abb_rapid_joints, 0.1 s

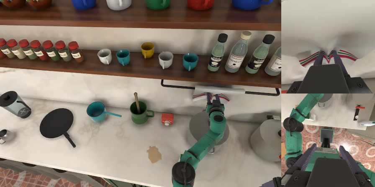R joints 159 18 -110 72 -29 115 -124, 269 -21 1508, 0 0 -100, 0 -100 0, 80. L joints 76 11 -87 49 7 -39 81, 786 70 1247, 95 0 -30, 0 -100 0, 33. Torso joints 945. Camera 140 282 2076, 58 19 -79, 18 -98 -10
T_ROB_R: MoveAbsJ [159.0,18.2,-109.6,71.6,-28.7,115.2,-123.8], vmax, fine, tool0;
T_ROB_R: g_MoveTo 80.0;
T_ROB_L: MoveAbsJ [76.3,10.5,-86.7,48.9,7.1,-38.7,81.2], vmax, fine, tool0;
T_ROB_L: g_MoveTo 33.1;
Set_torso [945.2];

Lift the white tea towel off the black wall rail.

T_ROB_R: MoveAbsJ [159.1,18.2,-109.5,71.7,-28.6,115.2,-123.6], vmax, fine, tool0;
T_ROB_L: MoveAbsJ [76.3,11.6,-86.3,51.2,7.8,-40.0,80.5], vmax, fine, tool0;
T_ROB_L: g_MoveTo 73.1;
